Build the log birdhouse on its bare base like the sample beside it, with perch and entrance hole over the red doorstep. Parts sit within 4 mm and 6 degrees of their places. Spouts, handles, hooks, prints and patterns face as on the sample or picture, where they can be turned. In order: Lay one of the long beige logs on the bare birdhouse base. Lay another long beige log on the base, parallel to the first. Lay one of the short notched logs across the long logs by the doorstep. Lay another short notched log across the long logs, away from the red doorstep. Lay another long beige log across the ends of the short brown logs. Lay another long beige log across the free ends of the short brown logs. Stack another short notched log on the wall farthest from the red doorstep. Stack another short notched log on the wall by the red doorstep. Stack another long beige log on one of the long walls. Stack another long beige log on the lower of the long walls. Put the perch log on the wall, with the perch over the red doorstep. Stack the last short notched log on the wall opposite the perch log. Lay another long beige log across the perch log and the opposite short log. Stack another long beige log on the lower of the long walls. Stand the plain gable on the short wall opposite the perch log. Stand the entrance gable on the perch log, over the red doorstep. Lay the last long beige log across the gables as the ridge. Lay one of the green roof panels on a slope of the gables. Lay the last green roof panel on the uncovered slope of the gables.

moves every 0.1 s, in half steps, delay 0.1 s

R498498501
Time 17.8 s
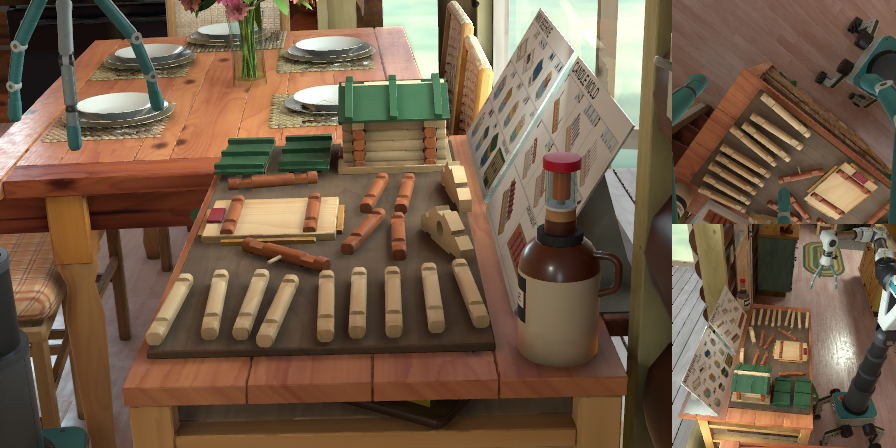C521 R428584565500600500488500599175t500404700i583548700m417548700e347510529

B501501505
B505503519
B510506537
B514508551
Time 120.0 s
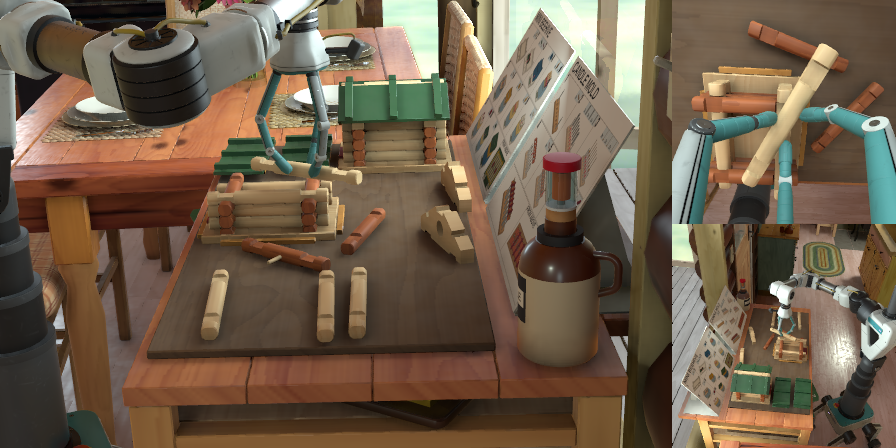C521 R485627654500600500458500409031t500486701i521514700m479514699e453574574

R437506602500452500500
R446516587502452501500
R456522567502456501500
R469522547502462501500
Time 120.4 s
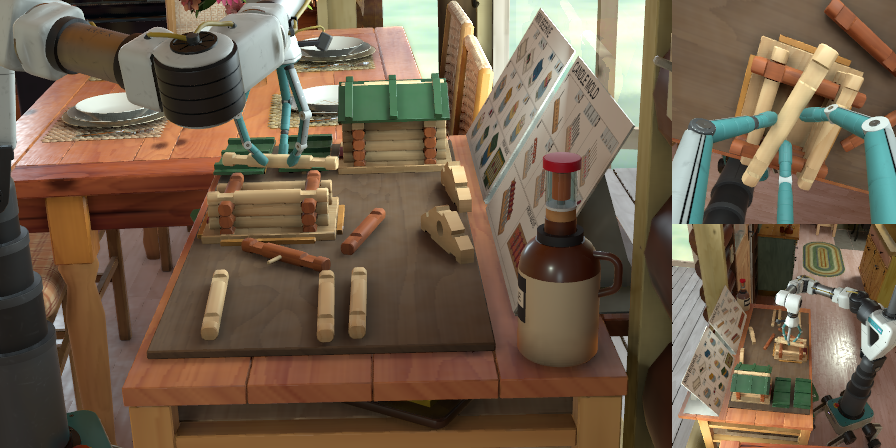C521 R476629669500600499484499401031t500486701i521514700m479514699e461578585

R480516528502472501500
R489510514
hold
hold
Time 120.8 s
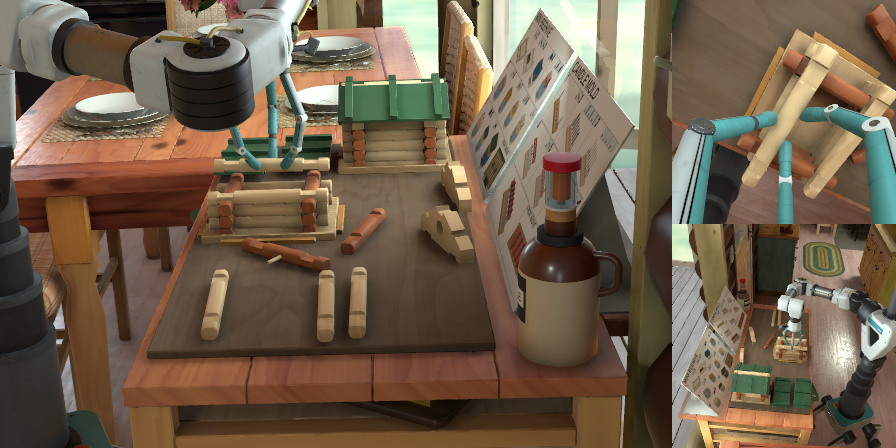C521 R474632672499600500496500400031t500486701i521514700m479514699e463579587

hold
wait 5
R500506504499500497500
R501514506
R500520504
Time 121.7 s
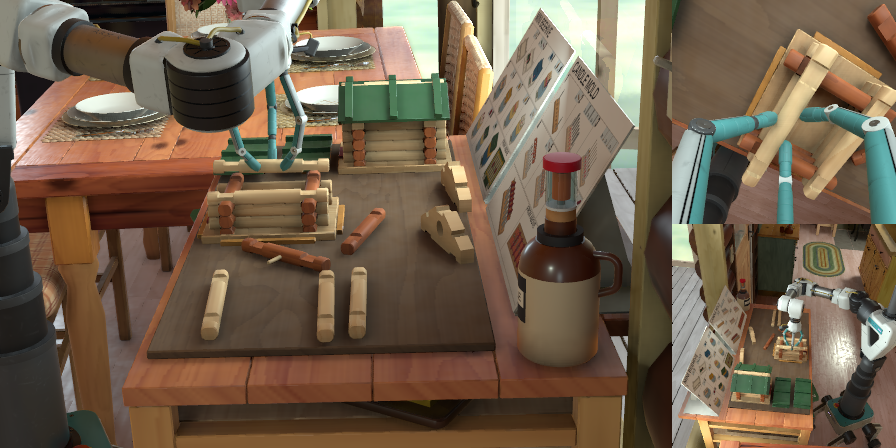C521 R474633672500600500496500400031t500486701i521514700m479514699e463580587

R498520503
R499516502
R497512501
R497508501
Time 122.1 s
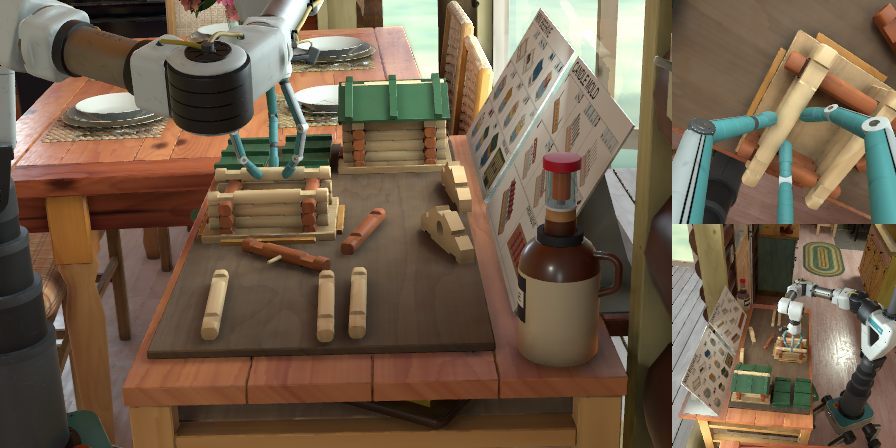C521 R474636673500600500496500400031t500486701i521514700m479514699e462581587

hold
R497500501498500499500
hold
hold
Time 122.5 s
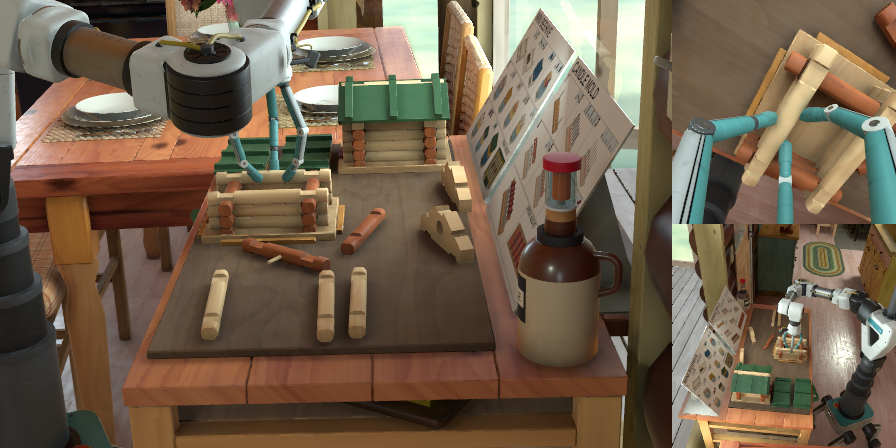C521 R474637673501600500496500400031t500485701i521514700m479514699e462581587

hold
R497500501t500504499i500499500m500499500
Rt500501500i500500501m500501500
Rt500499500i501500500m499500500
R497496501t500498500i502500500m498500500
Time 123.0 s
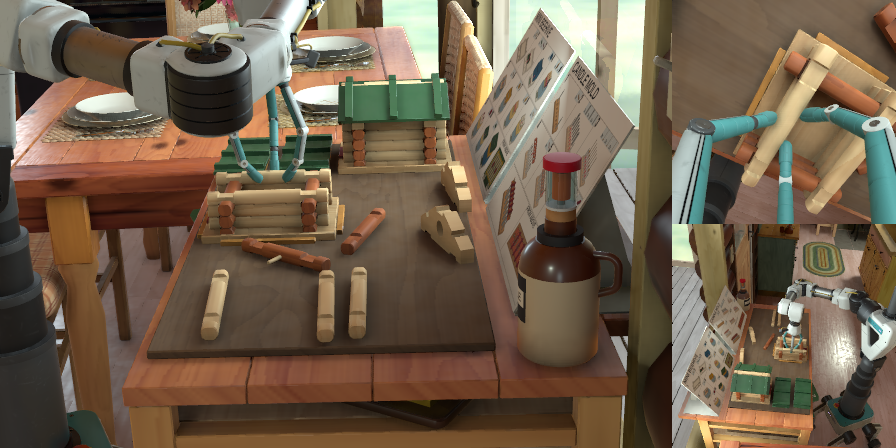C521 R474637673501600499496499400033t500484702i521515700m479515699e462581587

R497486501t500498500i503501500m497500500
R497474501t500498500i503501500m497501500
R498460496500502500500t500489499i507503500m492504500
R497454489500506500500t500484498i510505499m489505500e493476484
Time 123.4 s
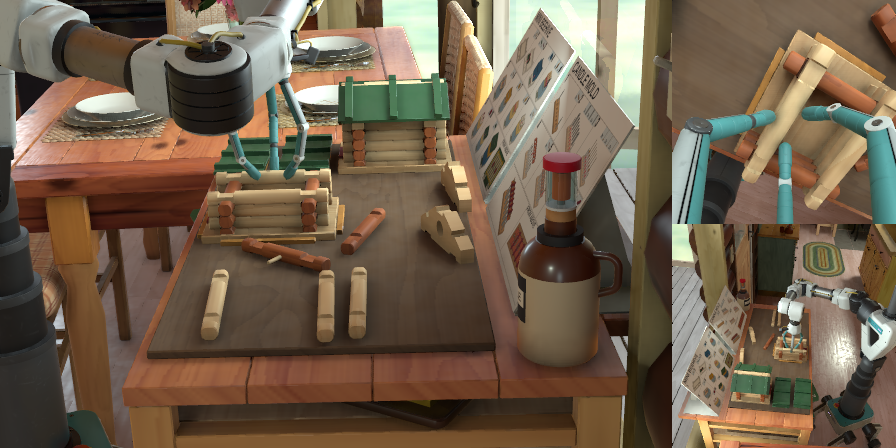C521 R474634672501600499496499400041t500480701i525516700m475516699e463580587

R501460468500512500500t500487498i508503499m492503500
R502472444500520500500i503501500m497501500
R506484414500530500500t500499500i498498500m501499500
R509492390500538500500i497498500m503498500
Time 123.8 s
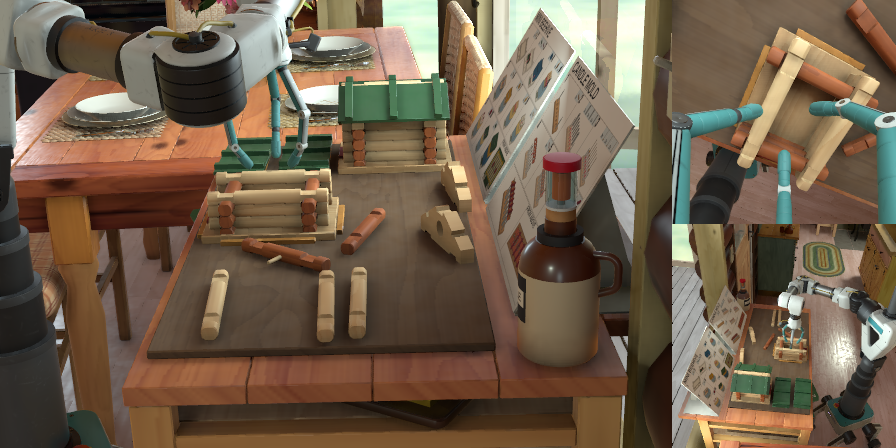C521 R475629664501600499486500401059t500467700i532519700m467519699e458576580

R512496375500544500500t500501500i496498500m504498500
R511502368500546500500m504497500
R510516367500546500500
R509530372500546500500
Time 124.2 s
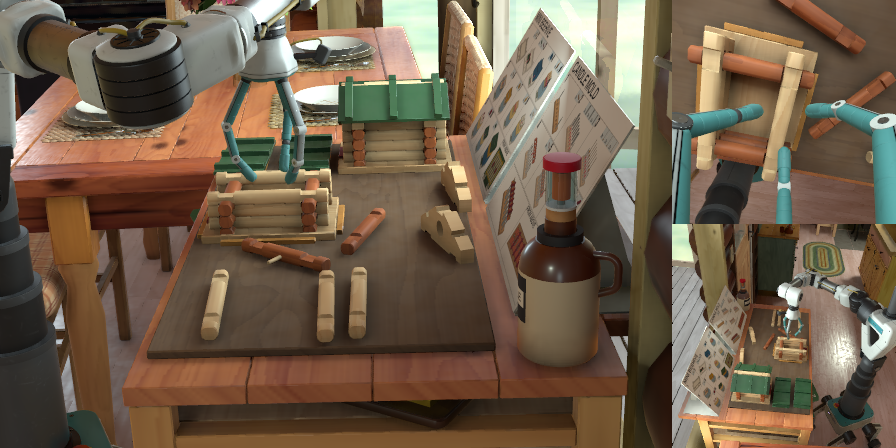C521 R477630643500600500461500408053t500468700i528517699m471516699e441571563

R509544383500542500500
R510550398500538500500
R506546422500528500500
R503536446498520499500
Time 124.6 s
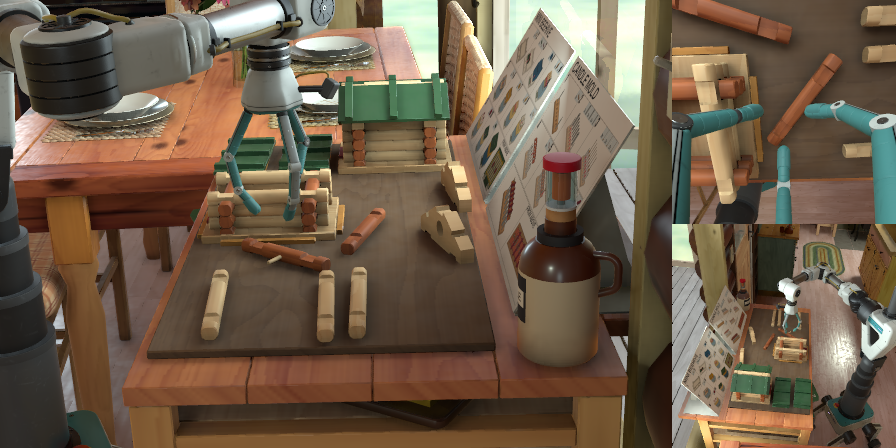C521 R479638625500600500442500419052t500468700i528517699m472516699e426565554

R501520472
hold
hold
R497498501
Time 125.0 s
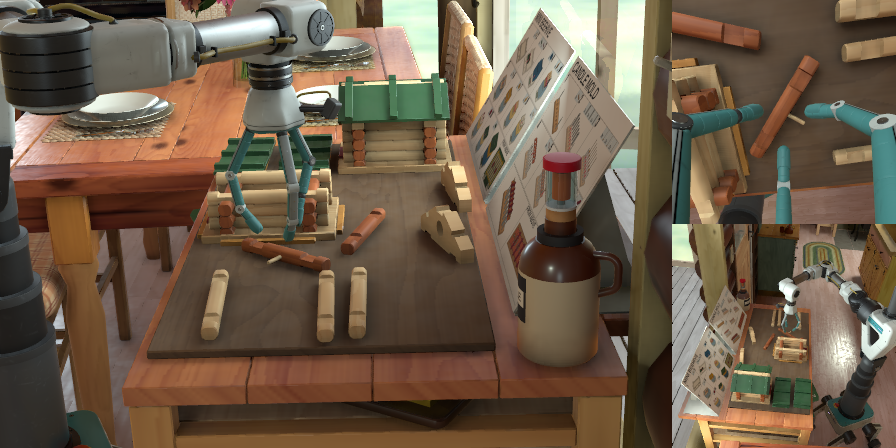C521 R480641621500600500438500422052t500468700i528517699m472516699e424563553

hold
R497498501
R497506501t500501500i499499500m502499500
R499520502t500506499i493495499m507496499
R499534502t500502500i498499500m502499500
R499542502t500504499i496497499m504498499
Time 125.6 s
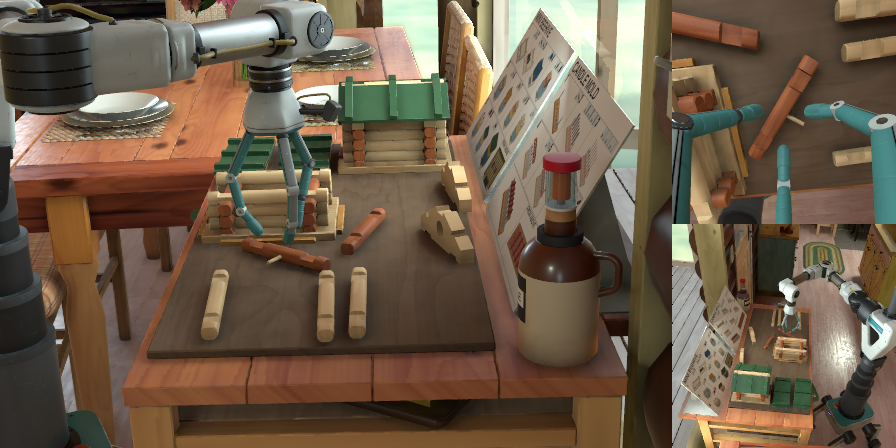C521 R480643621500600500438500422044t500471699i524514699m476514699e424564553

R497540501t500499501i502501501m498501501
R497530501
R496520502
hold
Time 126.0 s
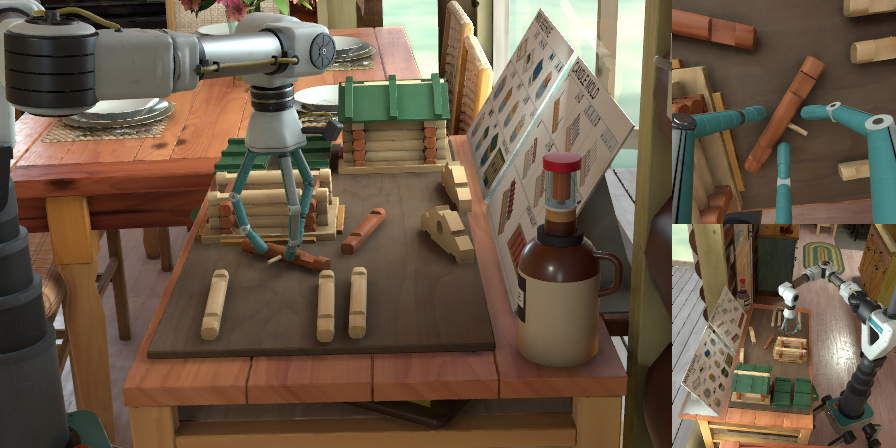C521 R480649621500600499438500422045t500471700i525514700m475514700e424564553

hold
hold
hold
Rt500503502i496498500m504498500
hold
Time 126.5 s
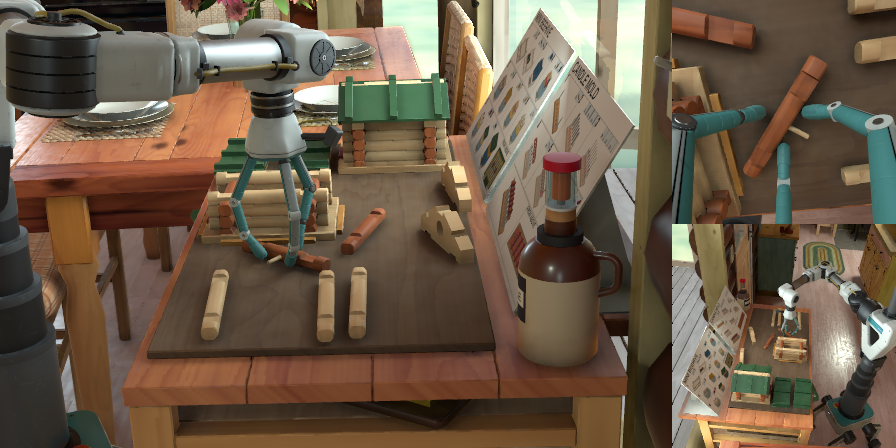C521 R480650621500600500438500422045t500471700i525514700m475514700e425565553

Rt500503501
Rt500506500
Rt500507500
Rt500507500
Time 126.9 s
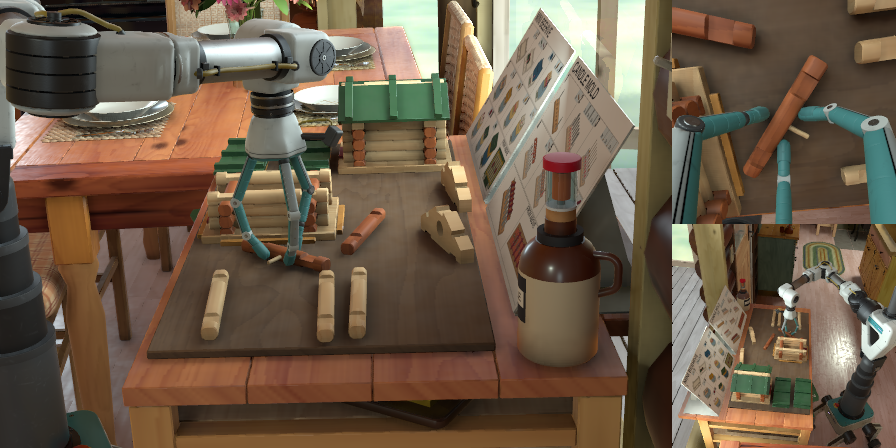C521 R480650621500600500438500422035t500478702i521512700m478512700e424565553

Rt500507499
Rt500508499
Rt500509498
Rt500510497i499498499m501498499
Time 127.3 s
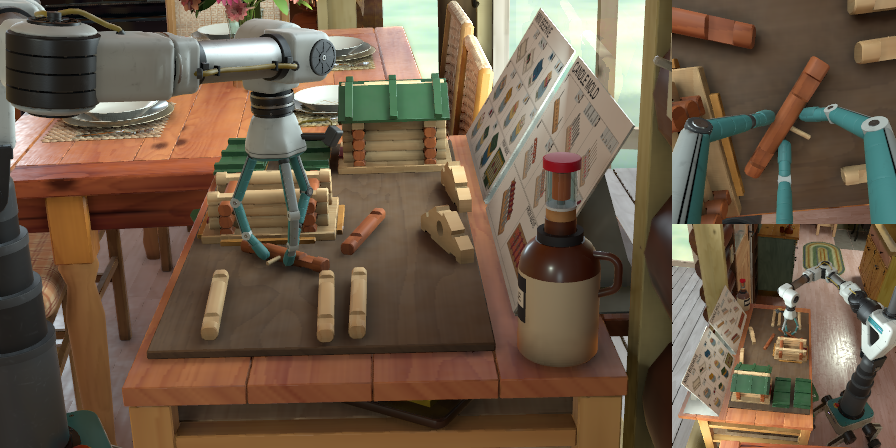C521 R480650621500600500438500422032t500484701i521514700m478514700e424565553

Rt500510497i499496499m501496499
Rt500510497i499493498m502493498
Ri499492498m502491498
Ri498491498m503490498
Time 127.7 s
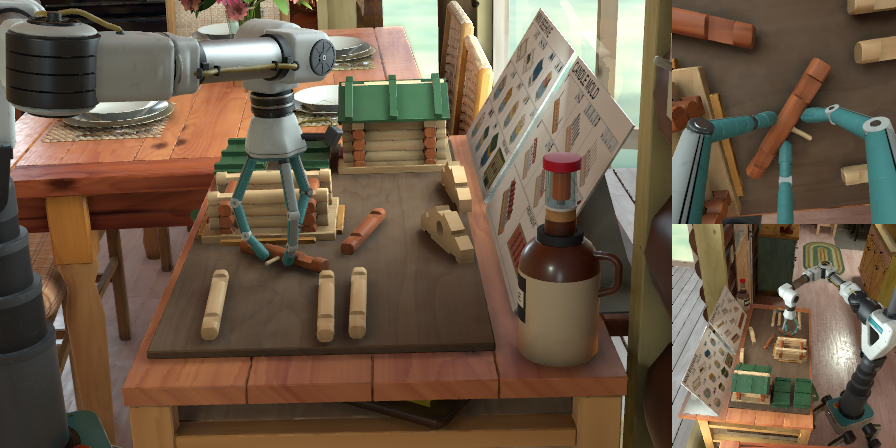C521 R480650621500600500438500422031t500485701i521514699m479514699e424565553

R497490501
R497478501
R497456501
R498434503502502501500
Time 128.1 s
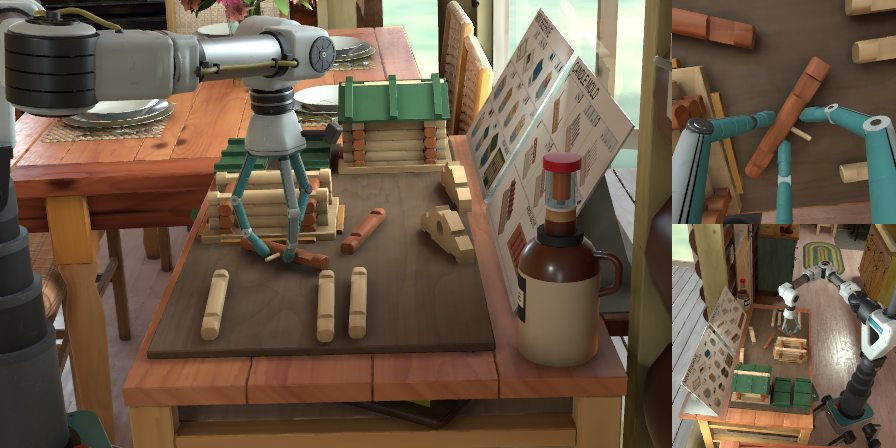C521 R480647621500600500438500422031t500484701i521513699m479513699e424564553

R494418510502510501500
R486408522500524500500
R476412539500536500500
R467424557500544500500
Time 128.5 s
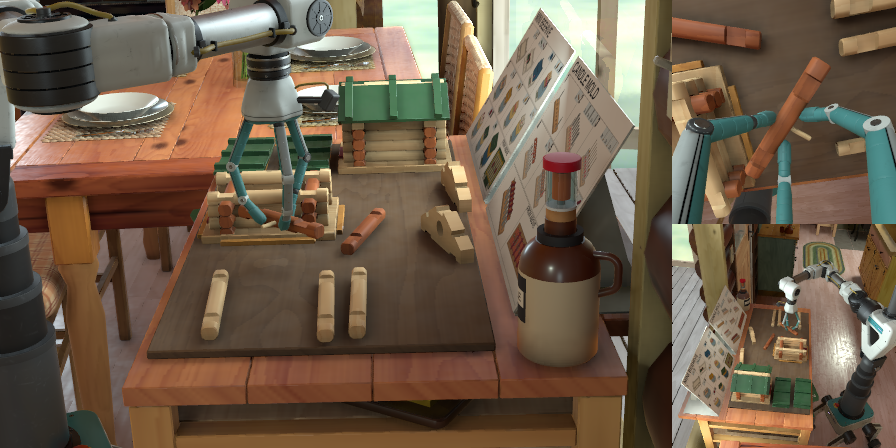C521 R478634624500600500430500429031t500484701i521513699m479513699e425563553

R459444573500548500500
R454468585500548500500
R450484591500548500500
R447494592500548500500e561524538
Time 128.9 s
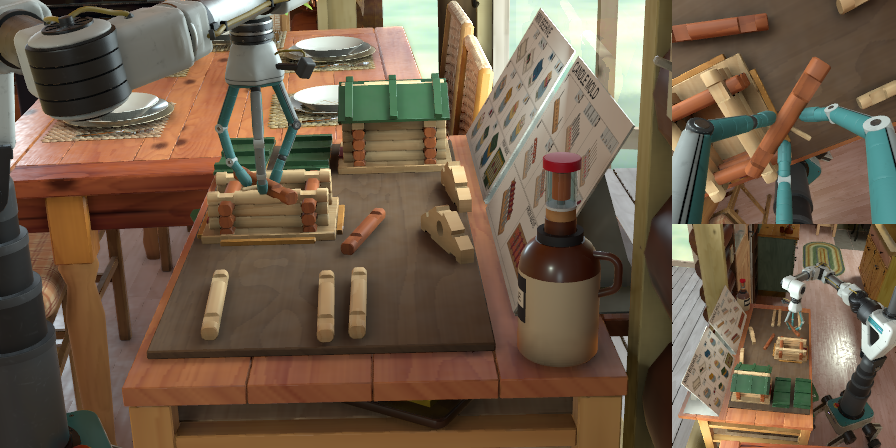C521 R471627637501600500413501450031t500484701i521513699m479513699e433567558

R446496594502550501500e565520547
R448496595502550501500
R450500589501550503500
R456506579501550503500
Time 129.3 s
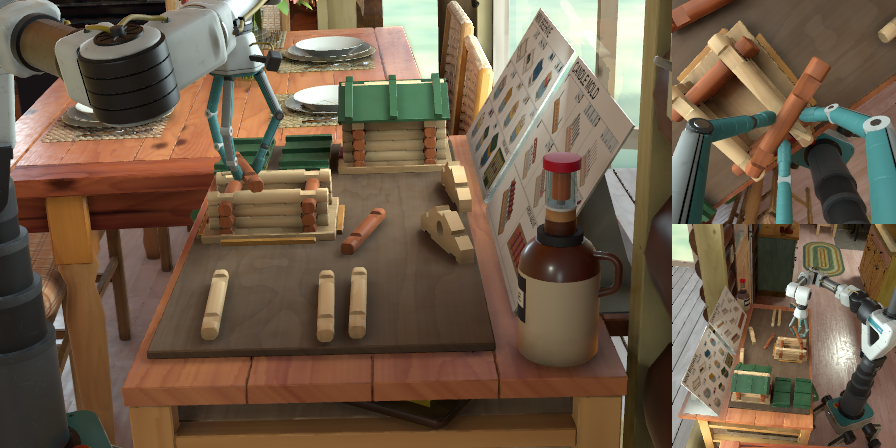C521 R463627652500600501403500476031t500484701i521513699m479513699e446572567

R464510562500546500500
R474512545500540500500
R482510529500530500500
hold
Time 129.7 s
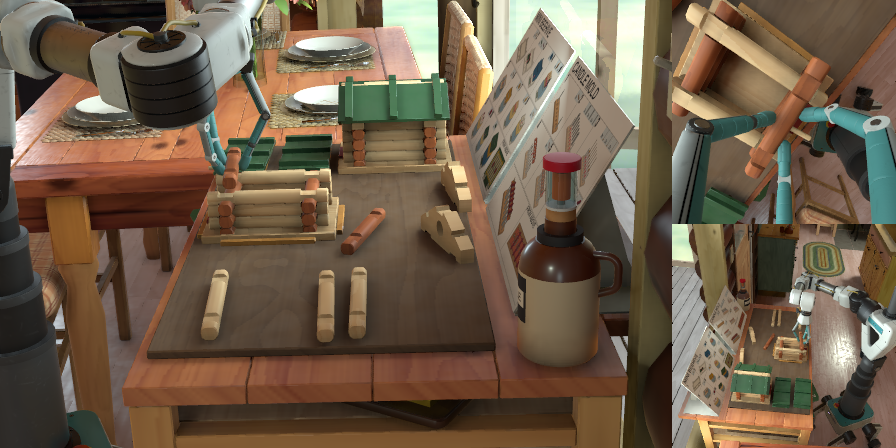C521 R459629661500600500400500500031t500484701i521513699m479513699e453575574

hold
hold
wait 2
R496506502
R493516503
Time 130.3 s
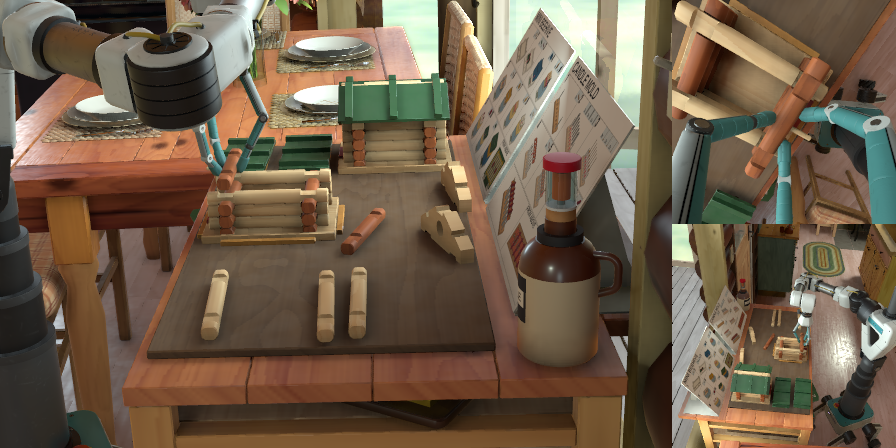C521 R458629661500600501400500503031t500484701i521513699m479513699e454575575

R493522503
R496522502
R496520502
R496516502
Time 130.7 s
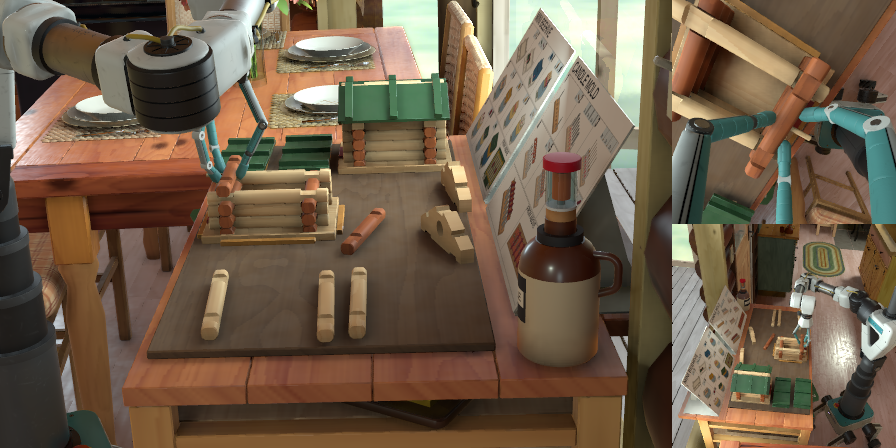C521 R458633662500600501400500503031t500484701i521513699m479513699e453577575

hold
hold
hold
hold
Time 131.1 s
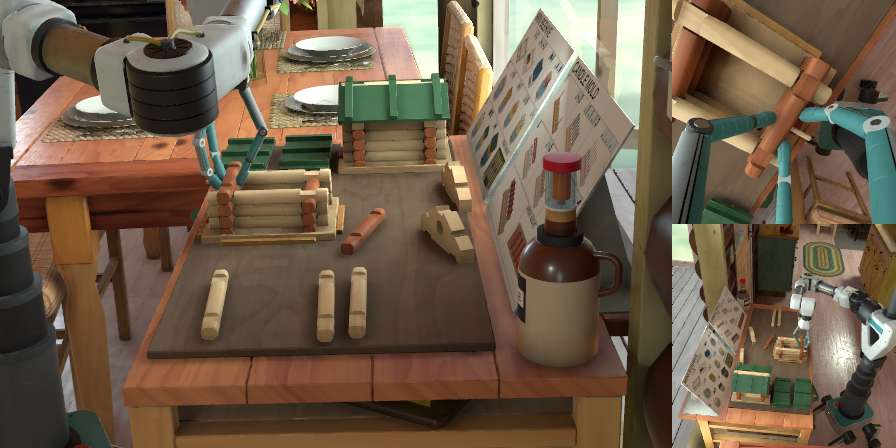C521 R458635662500600501400500503031t500484701i521513699m479513699e453577575

R497500501t500504499i500499500m500499500
Rt500500501i500500501m500500501
Rt500499500i501500500m499500500
R497496501t500498500i502500500m498500500
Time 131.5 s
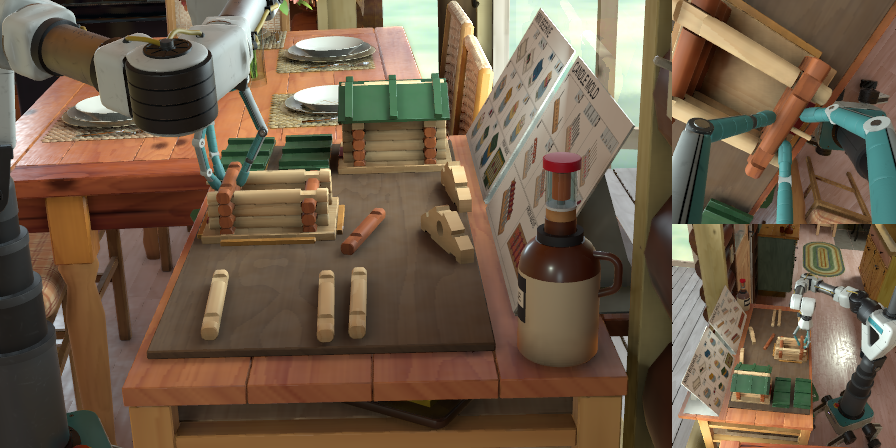C521 R458635662500600501400500503033t500482702i521514699m478514700e453577574

R497486501t500498499i503501499
R499472502t500498500i504501500m497501500
R502458501t500490499i508504500m492504500
R511450497500502500500t500485499i510505501m490505500
R532458490500506500500t500488498i507503500m493503500
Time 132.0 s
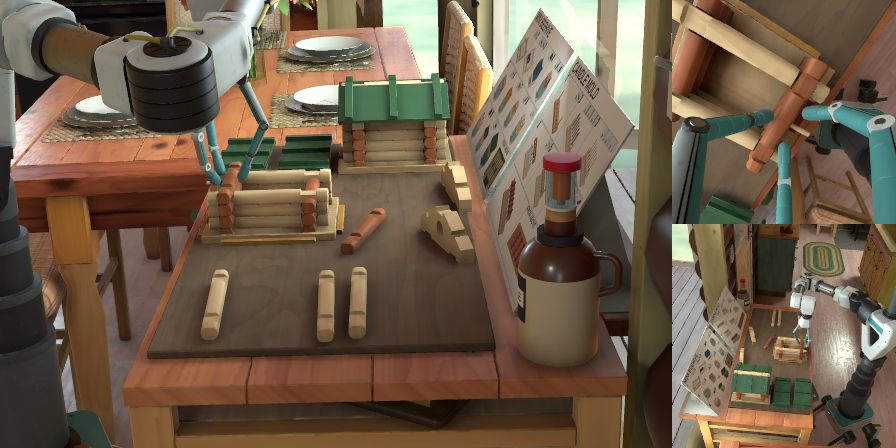C521 R458631661500600501400500503046t500476701i528517699m473516700e453576575

R555470480498510499500t500495499i502501500m498501500
R583482469498514499500i498499500m502499500
R606492462498518499500i497498500m503498500
R621502457500520500500i496497500m503498500
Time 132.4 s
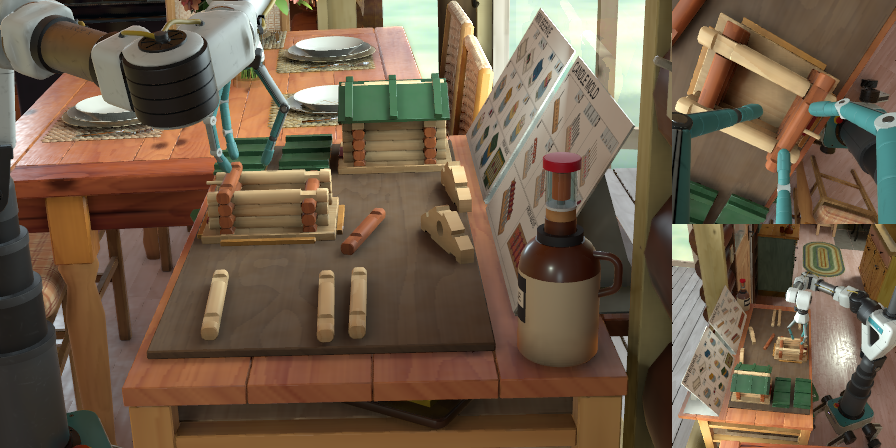C521 R468626658500600500400500509057t500467700i531519699m469518700e452574573

R625510455501522498500
R625526455499522497500
R619540456499520497500
R611554458499518497500
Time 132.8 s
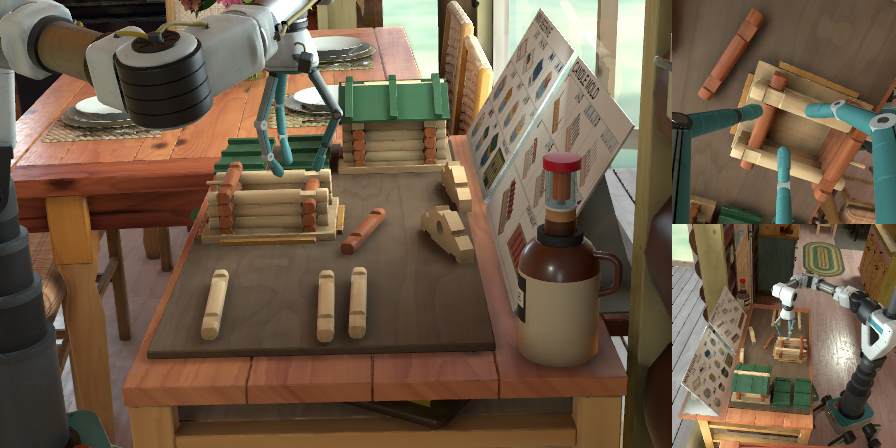C521 R489629650500600501402499521053t500467700i528516699m471517700e451575573

R599558462499516497500
R576550472499512497500
R551540482499510497500
R527524491
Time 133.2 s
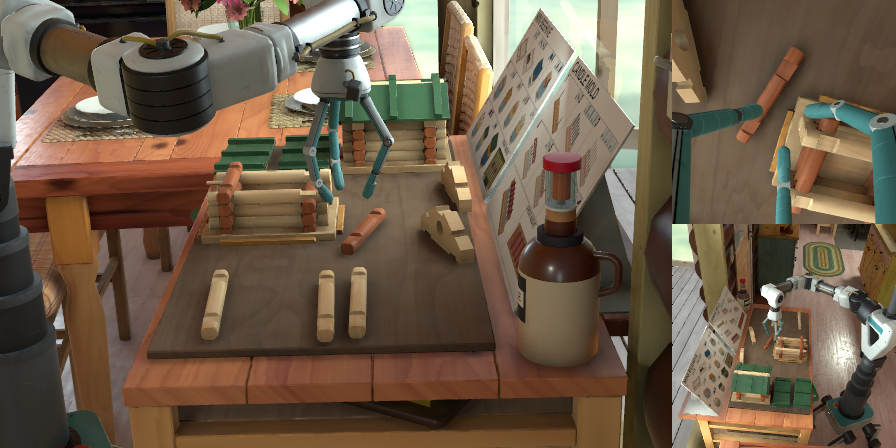C521 R505638645500600500404499529053t500467700i528516699m471517700e452577574

hold
hold
hold
hold
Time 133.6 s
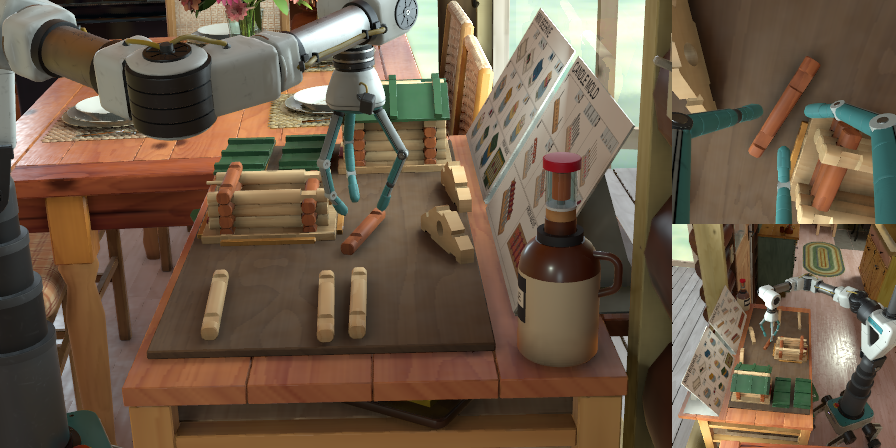C521 R508641644500600500405500531053t500467700i528516699m471517700e452578574

R496512502500502500500t500501500i499500500m501499500
R497528501499504502500t500506499i494496499m507496499
R497540501t500502500i498499500m502499500e498504499
R499542502t500503499i497498499m504498499
R499534502t500499501i501501501m499501501
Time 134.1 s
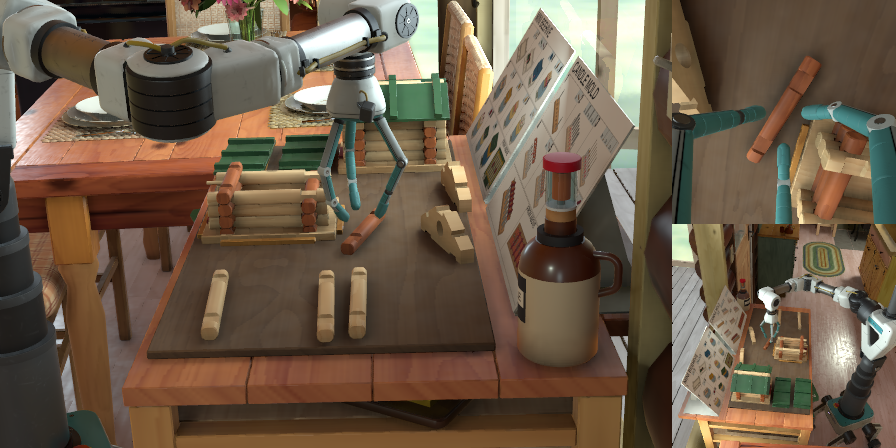C521 R508645644499600500406500533045t500471699i525514699m475514699e452578574

R497526501
hold
R497506501
hold
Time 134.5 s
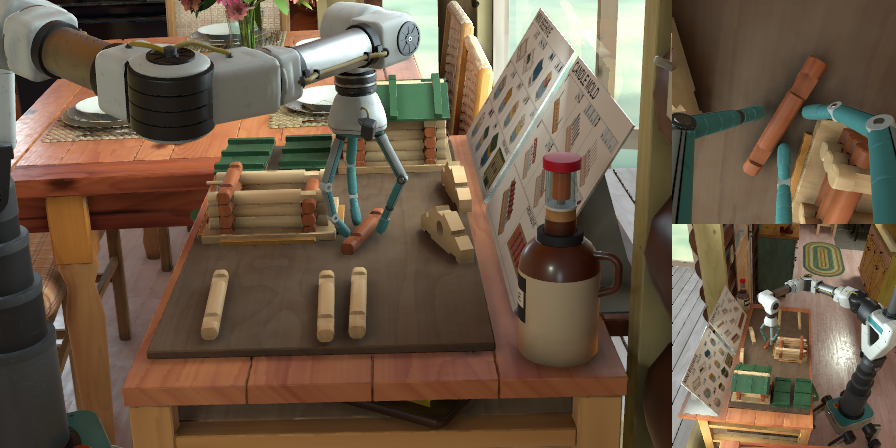C521 R508650644499600500406500533047t500470700i525515700m474515700e452579574

hold
hold
Rt500506501i496497500m505497500
Rt500503502
Rt500503502
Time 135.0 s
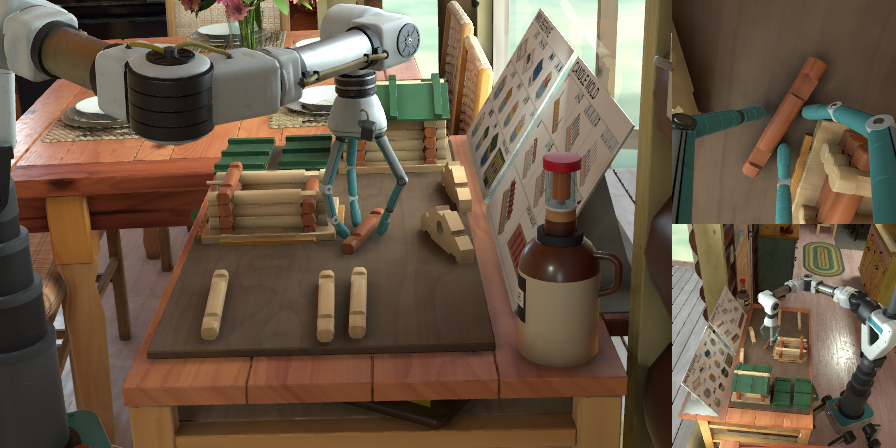C521 R508650644500600500406500533041t500473701i524513700m477514700e452579574

Rt500505500
Rt500507500
Rt500508499
Rt500507499
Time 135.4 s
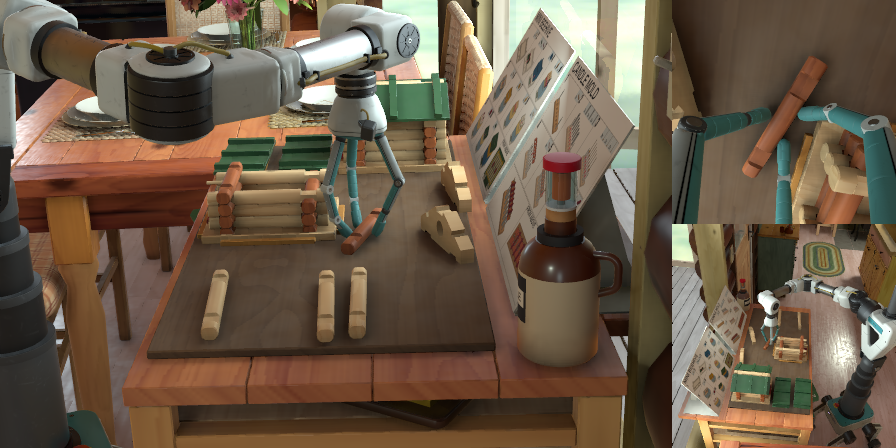C521 R508650644500600500406500533034t500479702i522512700m479512700e452579574

Rt500508499
Rt500509498i499500499m499499499
Rt500509497i499499499
Rt500510497i498497499m498497499
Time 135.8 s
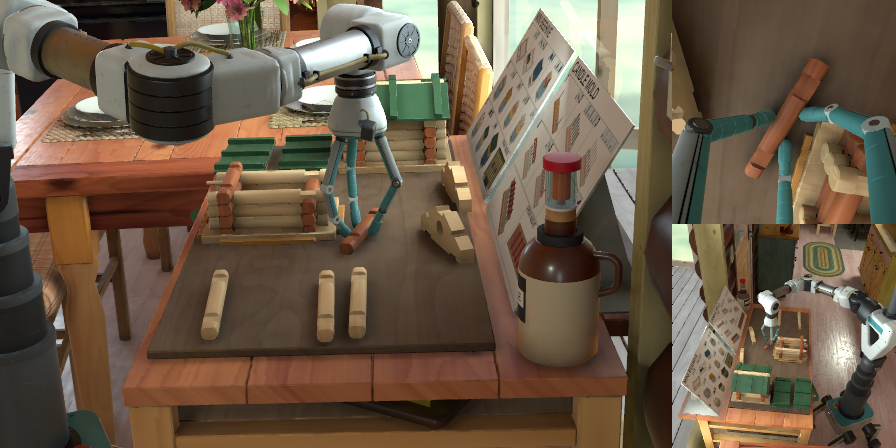C521 R508650643500600500406500533032t500484701i521514700m479514700e452579574

Ri499494499m498495499
Ri499491499m499493499
Ri498491499m501492499
R496490502
